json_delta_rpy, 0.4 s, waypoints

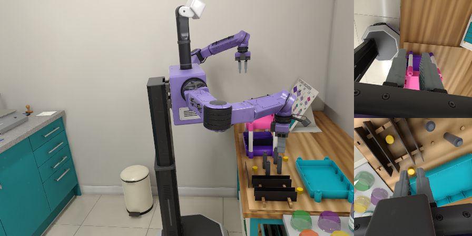R 403 -368 1017, 0 1 -100, 46 89 1, 15. L 439 360 1220, 0 0 -100, 96 -28 0, 25. Base. Camera -27 -1362 1550, 0 94 -33, 100 -4 -9

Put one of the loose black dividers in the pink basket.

{"right": {"position": {"x": 2.0, "y": -14.1, "z": -149.4}, "rotation": {"roll": -0.3, "pitch": 0.1, "yaw": 15.8}}, "left": {"position": {"x": 0.3, "y": 0.5, "z": -0.5}}}
